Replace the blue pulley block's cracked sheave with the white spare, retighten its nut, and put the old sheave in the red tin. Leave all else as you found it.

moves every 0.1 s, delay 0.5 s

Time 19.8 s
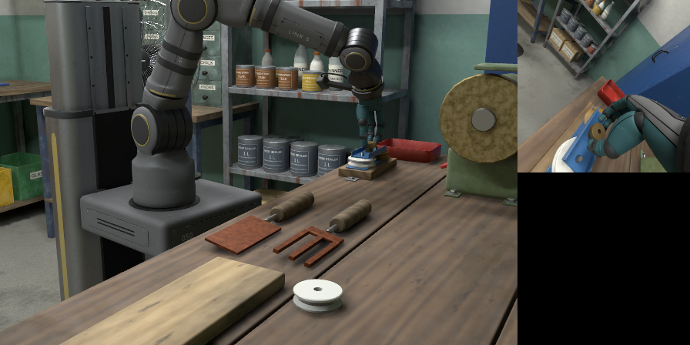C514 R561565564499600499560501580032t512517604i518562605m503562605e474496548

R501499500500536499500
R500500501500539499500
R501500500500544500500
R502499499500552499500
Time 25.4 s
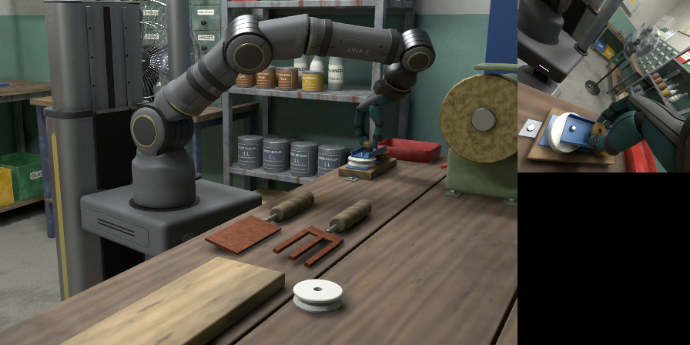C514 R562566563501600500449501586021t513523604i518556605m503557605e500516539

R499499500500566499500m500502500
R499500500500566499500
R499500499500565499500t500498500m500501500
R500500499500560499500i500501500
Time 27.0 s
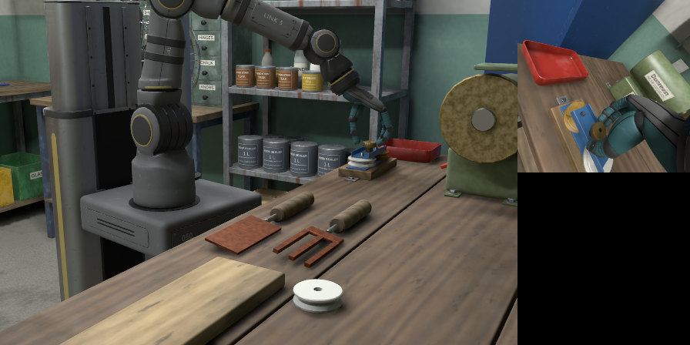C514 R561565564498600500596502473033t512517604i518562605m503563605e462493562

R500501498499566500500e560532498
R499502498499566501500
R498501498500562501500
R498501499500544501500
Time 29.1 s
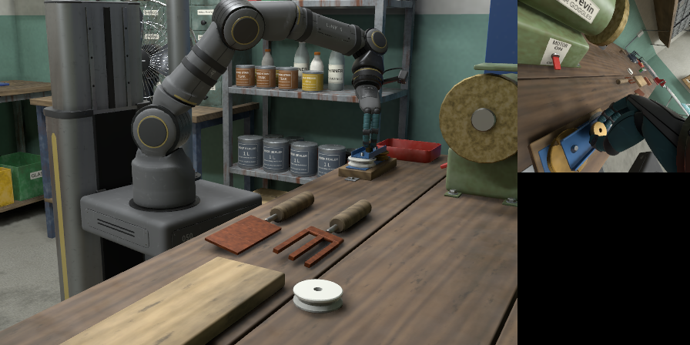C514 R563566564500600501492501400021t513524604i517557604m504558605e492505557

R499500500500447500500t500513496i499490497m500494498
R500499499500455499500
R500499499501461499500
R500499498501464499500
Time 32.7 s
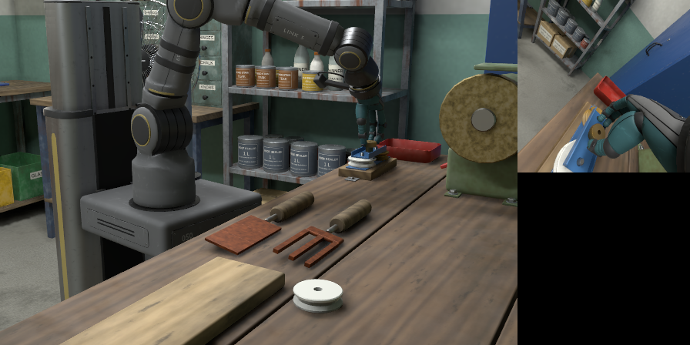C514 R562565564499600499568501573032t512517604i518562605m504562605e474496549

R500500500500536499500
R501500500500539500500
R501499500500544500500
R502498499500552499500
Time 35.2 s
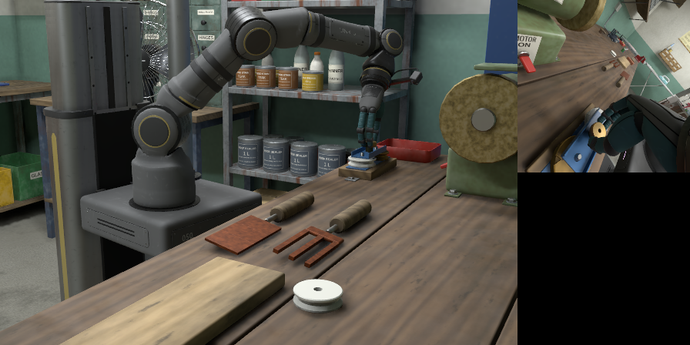C514 R562565564500600500453500412025t513521604i518558605m504558605e500511559

R498499500500435500500t500513497i500492498m500496499
R498499500500435500500t500514496
R498499500500436500500t500515496i499490497m500494498
R498500500500441500500
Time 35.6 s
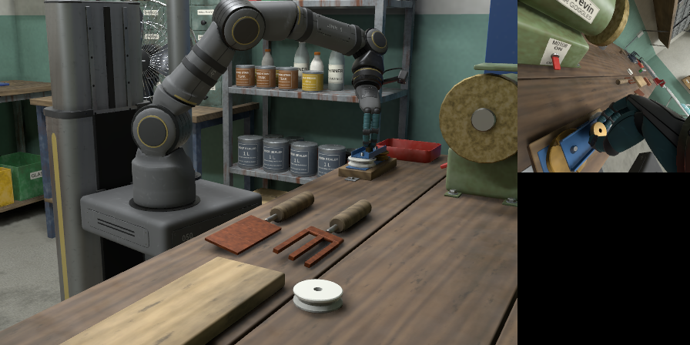C514 R562566564500600500492500400022t514523604i518557605m503558605e492505557

R498499499500448499500i499489497
R499499499500455499500
R500499498501461499500
R500499498501464499500
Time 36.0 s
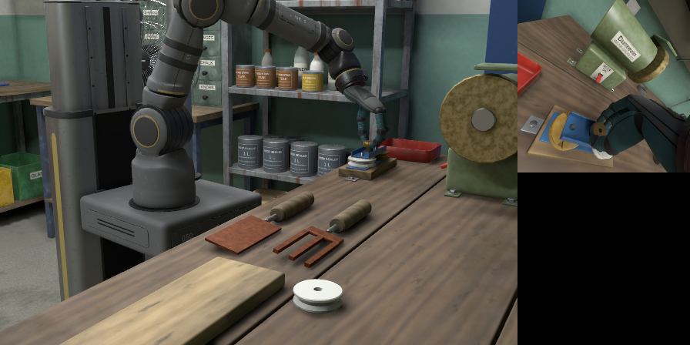C514 R562566564499600500565501424021t514524604i518557605m503557605e472495557

R500499498501464500500
R500499499501459500500
R500499499501454500500
R500499499502446500500
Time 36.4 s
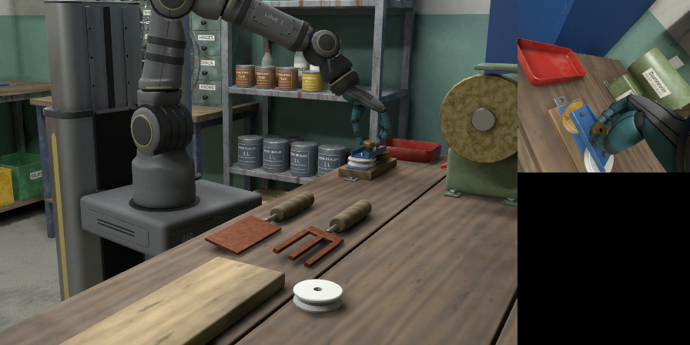C514 R562566564499600499598501480021t514525604i517558605m503558605e462493562

R500499499502440501500
R500499498502435501500t499513496
R500499498501434500500
R500499498501434500500
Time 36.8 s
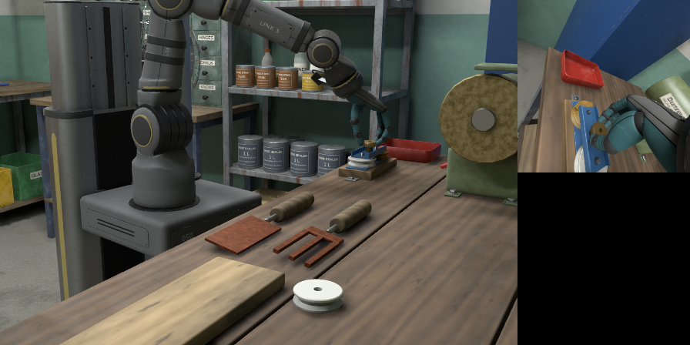C514 R561566564500600498597501525021t514524604i517557605m503558605e463493560

R500499498501434501500
R501499498501435501500
R501499498501438501500
R500500498500457501500t499515495
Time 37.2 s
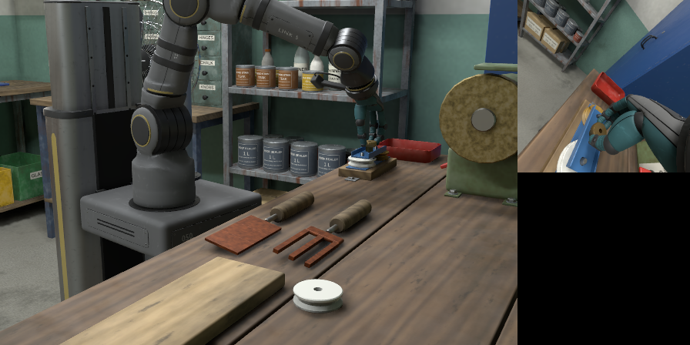C514 R561565564500600499559501580021t514524604i517556605m503557605e474497549

R500500499500478501500
R500499499500493501500
hold
hold
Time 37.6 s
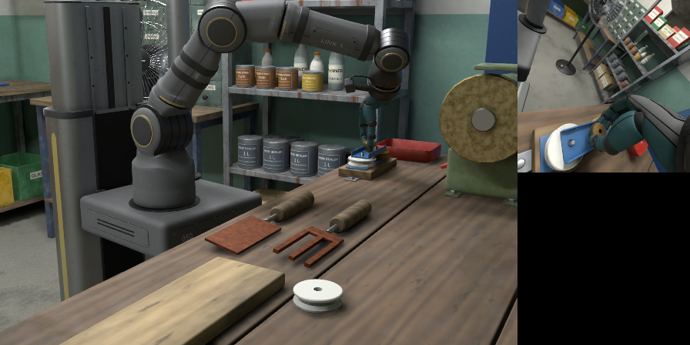C514 R561565563501600500484501599021t513523604i517556605m503557605e491508539

R500498500t499511497i500493498m501496499
R500498500500503500500t500504499i500497499m500499499
R499497500500522500500t500499500i500501500m500501500
R499498500500543500500t500499500i500501500
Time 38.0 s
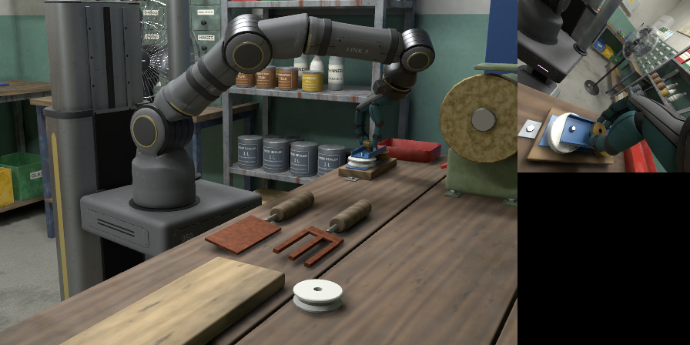C514 R562565563501600500449500586021t513523604i517556605m503557605e500515539

R499498500500558500500t500499500i500502500m500502500
R499499500500563500500t500498500i500502500m500503500
R499499501500565500500t500497500i500504500m500504500
R499499500500566499500t500497500i500502500
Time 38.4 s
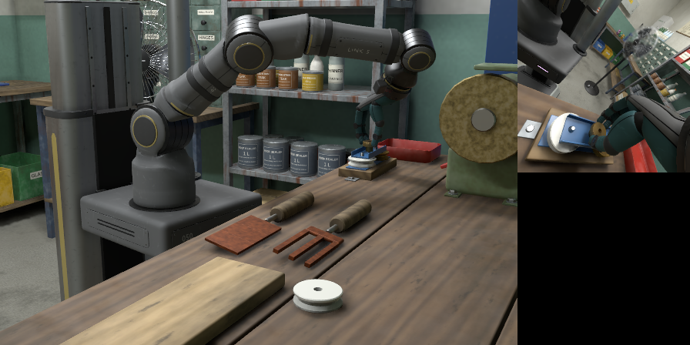C514 R562565563500600500451500587022t513522604i518557605m503557605e500516539

R499500500500566499500
R499500499500565499500t500498500
R499500500500560499500i500501500
R500499500500555499500
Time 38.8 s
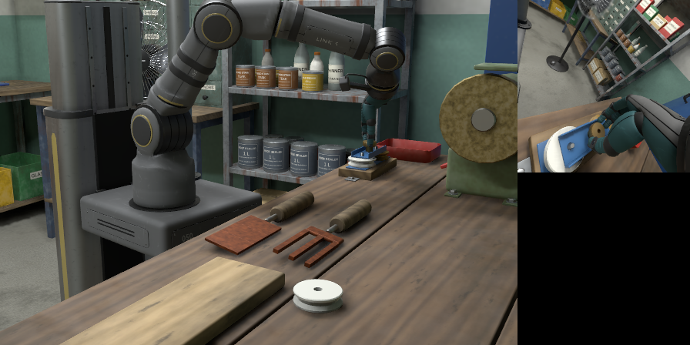C514 R562565564500600499515501599027t513520604i518559605m503560605e486505540

R501498500500547499500t500499500
R501498500500541499500
R501499500500537499500
R500500501500536499500
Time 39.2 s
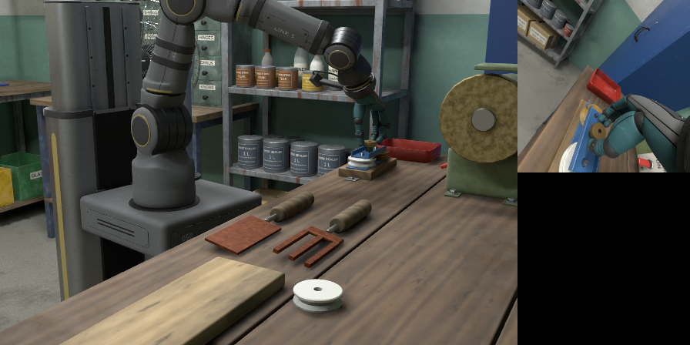C514 R561565564499600499581501559032t513517604i518561605m503562605e470495552

R501499501500539500500
R501499500500544500500
R502498498500552499500
R502498497499560498500
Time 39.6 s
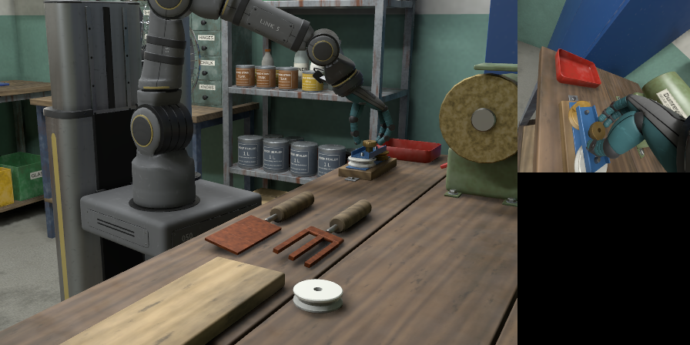C514 R561565564499600499600501507033t513516604i518562605m503562605e462493561

R503498497499564498500
R502498498499566498500
R501500498499566499500
R500501498499566500500
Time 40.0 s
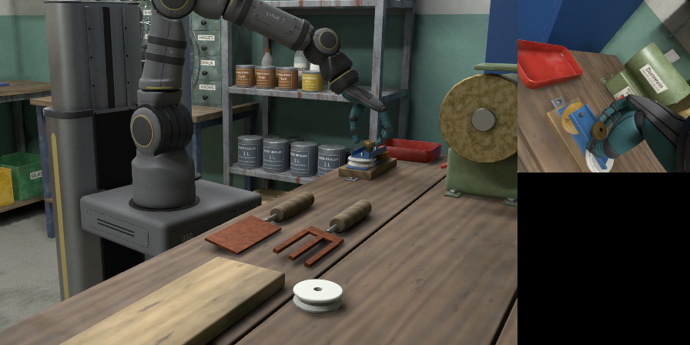C514 R561565565498600500591502460033t513516604i518562605m503562605e463493561

R500501498500566501500e557536503
R499501498500563501500
R498501498500544502500
R498501499500523502500
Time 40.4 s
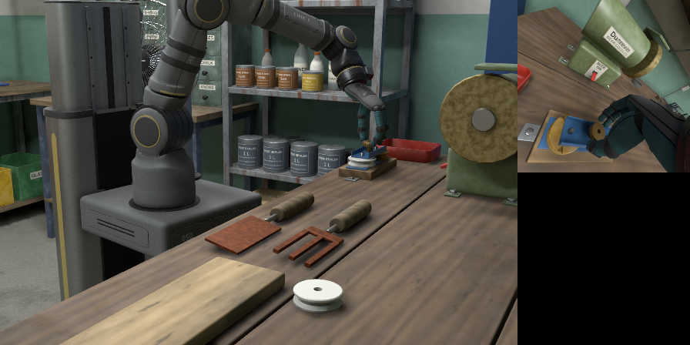C514 R562564564500600501539501408034t513516604i518562605m503562605e477497556

R499500499500507501500
R499500499
hold
Rt500503500i500498500m500497500
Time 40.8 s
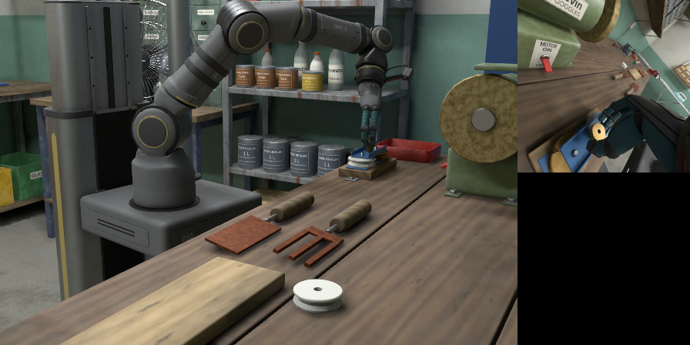C514 R563564564501600500464501407034t513516604i518562605m503562605e496508557

R499501499t500508500i500492500m500492500
R499502499t500504500i500496500m500497500
Rt500505499i500497499m500499499
R500501499500497500500t501510498i500495499m500498499
R500500499500478499500t501516496i500491498m500496499
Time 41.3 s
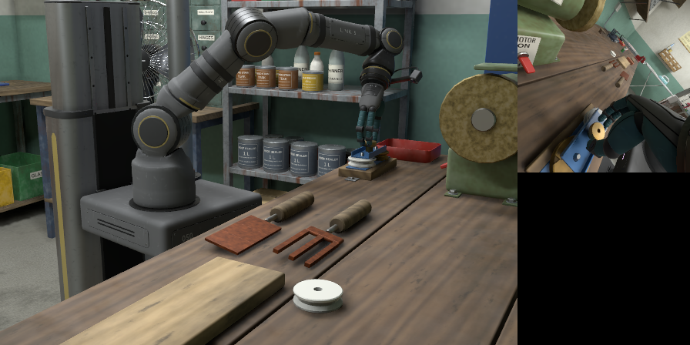C514 R562565564500600500453500412033t513516604i518562605m503562605e500511558

R500500499500457499500t501514496
R499499500500442500500t501514496i499490498m501495499
R499499500500436500500t501515496e450468493
R499499500500435500500
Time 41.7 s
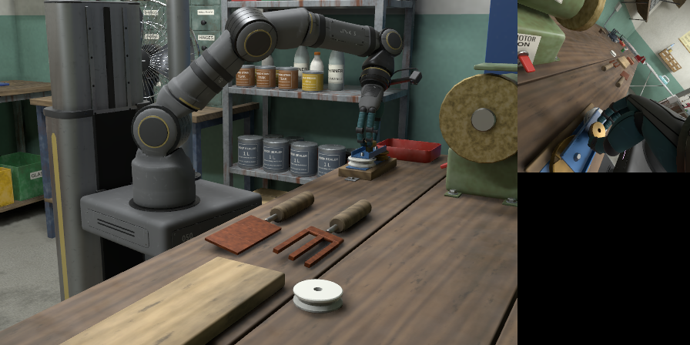C514 R562565564500600500454500411024t513521604i518558605m503558605e500511558

R498500500499435500500
R498500500499435500500
R497501500500436501500
R498500500501441500500
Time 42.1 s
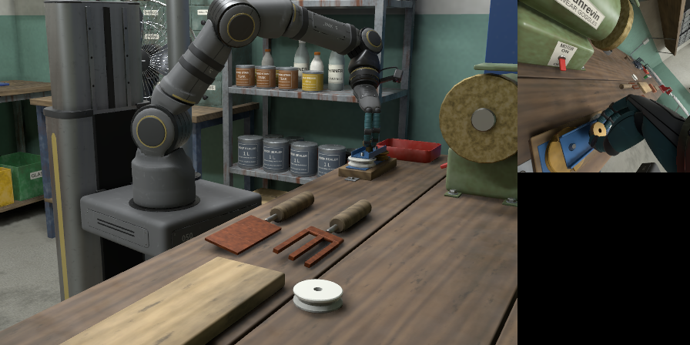C514 R562565564500600500502500400021t513523604i518557605m503557605e492505556

R498500500501448500500
R499500499501455499500t499512496i500488496m500493498
R500500499500461499500
R500500499501464499500
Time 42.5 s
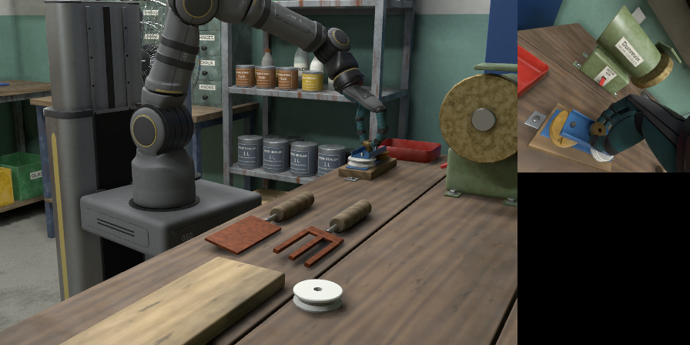C514 R562565564499600500572500431021t514523604i517557605m504557605e472495557

R500500499501463500500
R499500499501459500500
R499500499501453500500
R499499499502446501500
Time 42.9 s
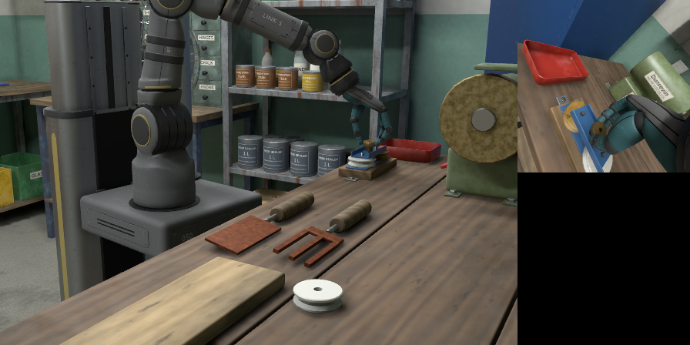C514 R561565564499600499599501486021t513525604i518558605m503558605e461493562

R499499499502440501500
R500499498502436501500
R500499498502434500500
R500500498501434501500t502514496i499491498
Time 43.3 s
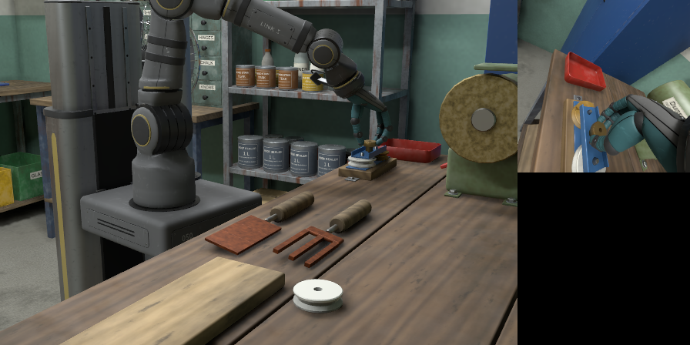C514 R561565564500600498595501531021t513524604i518557605m503558605e463493560

R500500498501434501500
R500500498500435501500
R500500498500439501500
R500500498500457500500
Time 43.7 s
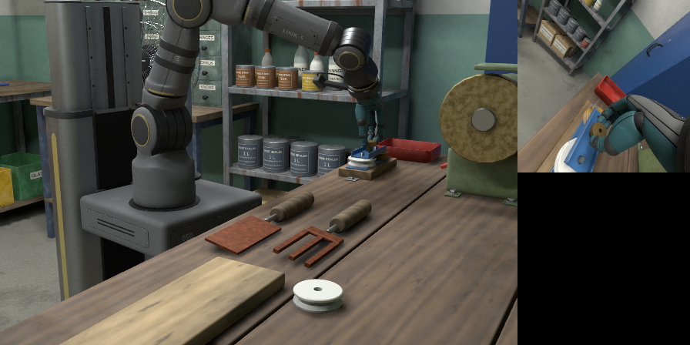C514 R561565564500600499551501586021t512523604i518557605m503557605e473496548

hold
R499500499
hold
hold
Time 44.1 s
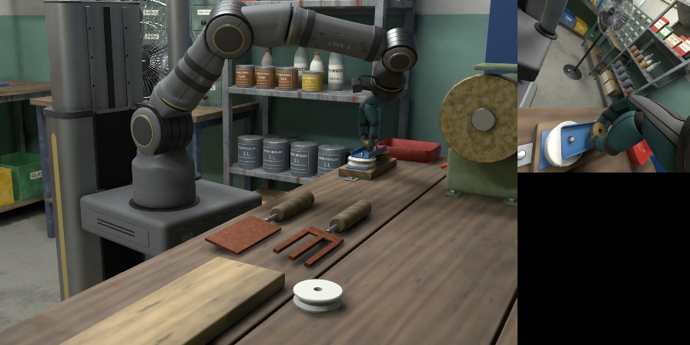C514 R562565563500600500474500597021t513523604i517557605m503557605e491509538

R499499499t500507498i500495499m500497499
R499498499500504500500t500501500i500500501m500499500
R499498499500522500500t500499500i500501500m500501500
R499498500500542500500t500499500i500502500m500502500
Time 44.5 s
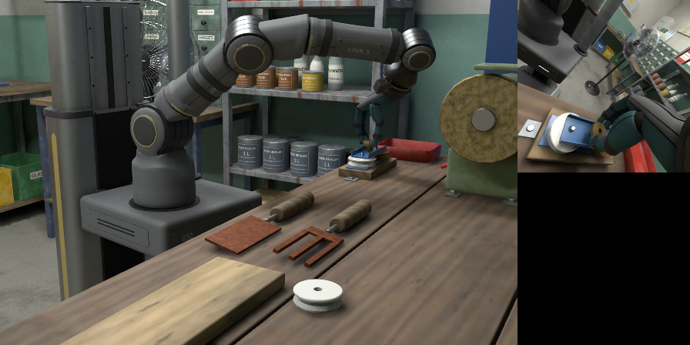C514 R562565563500600500448500586021t513523604i517557605m503557605e500516539

R499498500500558500500t500498500m500502500
R499499500501564500500t500497500i500503500m500503500
R499499500501566500500t500497500i500503500m500503500
R499499500501566499500t500497500
R499499500500566499500m500502500
R500500500500565499500
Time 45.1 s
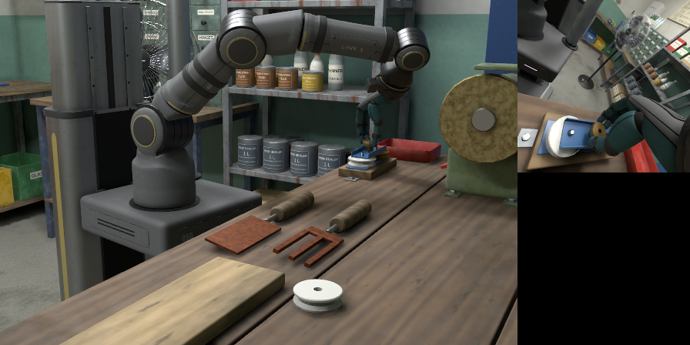C514 R562565563500600499468501595025t513521604i517558605m503559605e495512538

R500500500500561499500t500499500
R500499499500555499500
R500498500500547499500
R501498500500541499500i500501500
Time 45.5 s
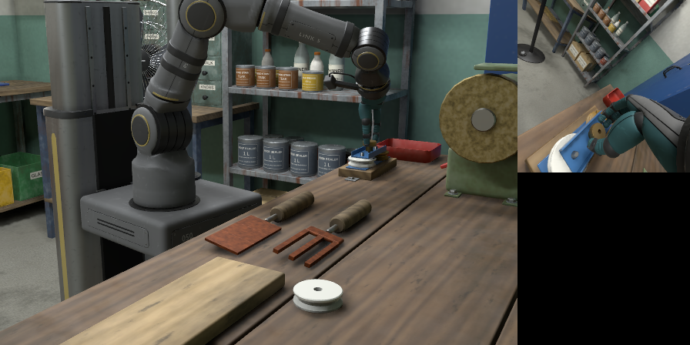C514 R561565564499600500543500590031t512518604i517562605m503562605e477499544

R501499501500537499500
R501499500500536499500
R501499500500539500500
R501499499500544500500
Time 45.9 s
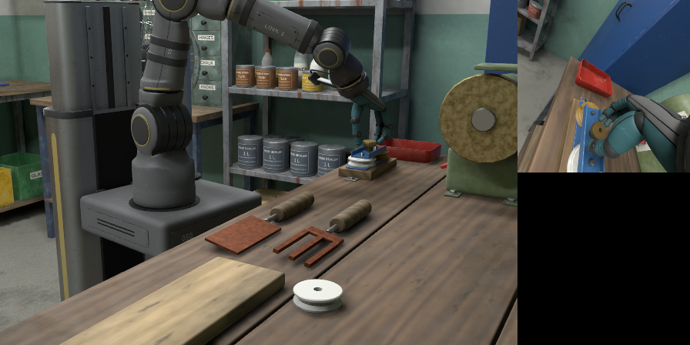C514 R561565564499600500593501537033t512517604i517562605m503563605e464493558

R502499499500552499500
R502498498499559498500
R503498497499564498500
R502498497499566499500
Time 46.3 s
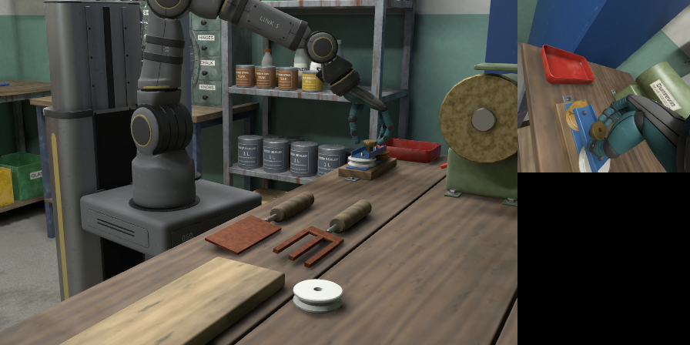C514 R561565564499600500600501491034t512517604i517563605m503563605e461493562

R501500497499566500500
R500501498499566500500
R499501498499566501500
R499501499499563501500
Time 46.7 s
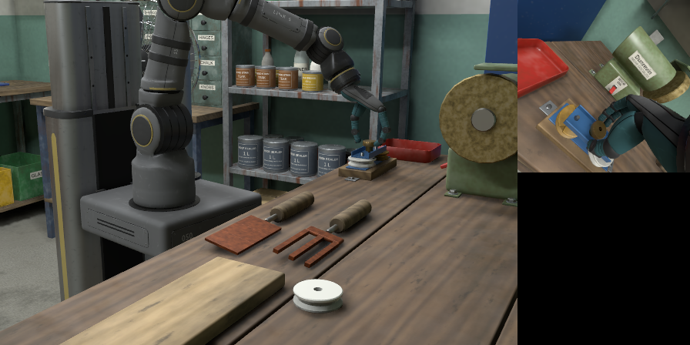C514 R561565564499600501578502437034t512517604i517563605m503563605e468494558

R499501499500544501500
R499501499500523501500
hold
R499500499
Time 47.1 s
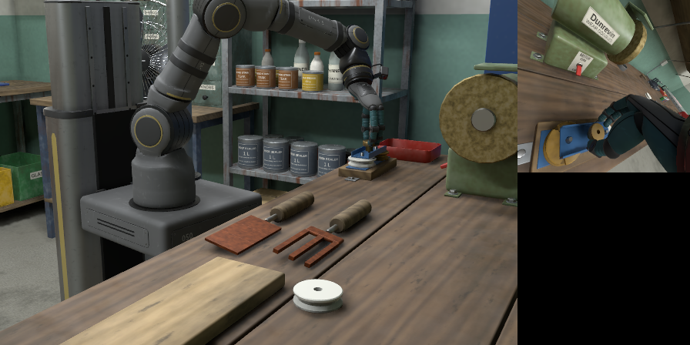C514 R563564564501600501511501401034t512517604i517563605m503563605e487502555

hold
Rt500502500i500497500m500497500
R499501500t500508500i500491500m500491500
R499502500t500501500i500497500m500499500
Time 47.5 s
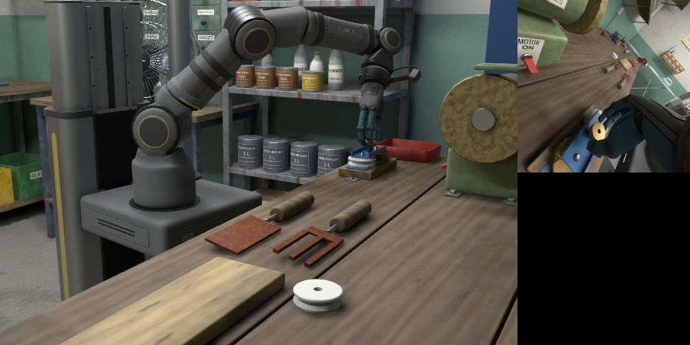C514 R563565564500600500454500411034t512517604i517563605m503563605e500511558

Rt501507499i500496499m500498499
R500501499500496500500t501512497i500493498m501497498
R500500499500477500500t502516496i500490497m501494498
R500499499500456500500i500490497
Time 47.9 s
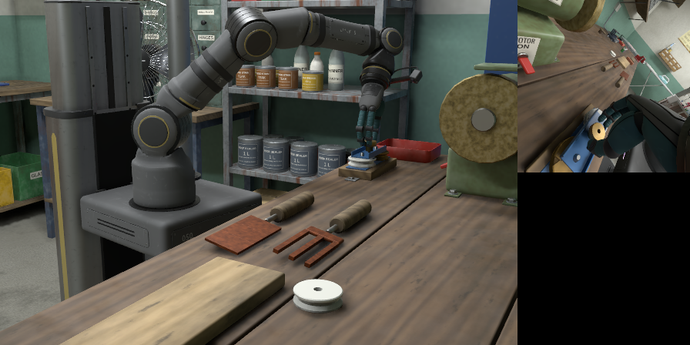C514 R562565564500600500453500412031t512518604i517561605m503561605e500511558

R499499500500440500500t501514496i500490497
R499499500500434500500m500496499
R499499500500432500500
R498499500500432500500
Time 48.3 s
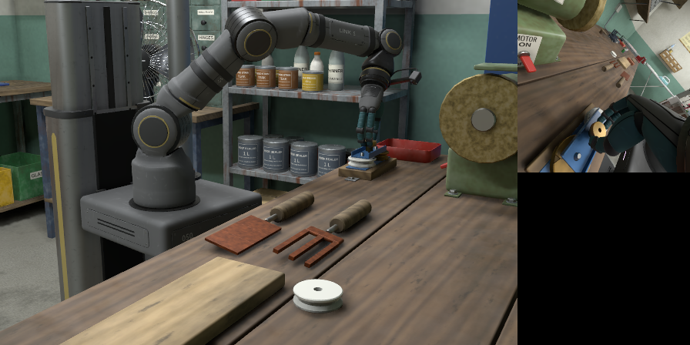C514 R562565564500600500456500410022t513523604i518557605m504557604e500511558

R498500500500433500500
R497500501500436500500
R498500500500442500500
R499500500500449499500
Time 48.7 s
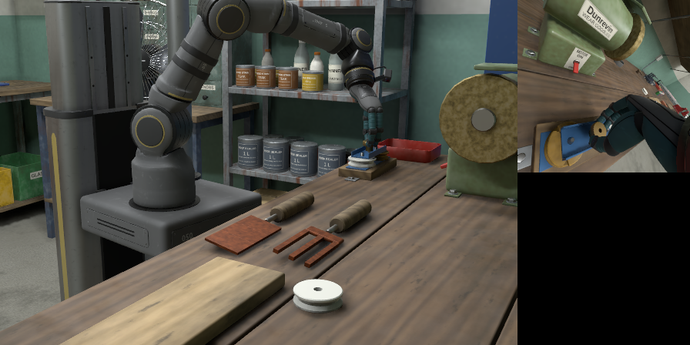C514 R562565564500600500524500403021t513523604i518557605m504557605e487501556

R500499499500455499500
R500499499501460499500
R500499499501462500500
R500500500501461500500
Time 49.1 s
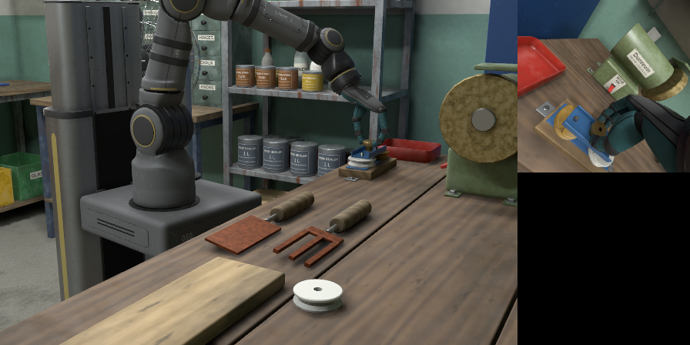C514 R562566564499600500586501449021t513524604i518558605m504558605e467494559

R500500500501455500500
R500500499502448500500
R500499499502440500500i499489497m500493498
R500499499502435500500e539516455
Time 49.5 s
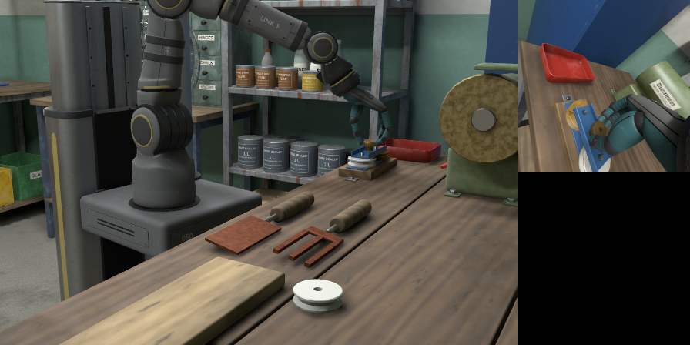C514 R561565564500600499600500500021t513524604i518558605m504558605e461493562

R500499499501432501500
R500498498501432501500
R500498498501432501500
R500498498501435500500
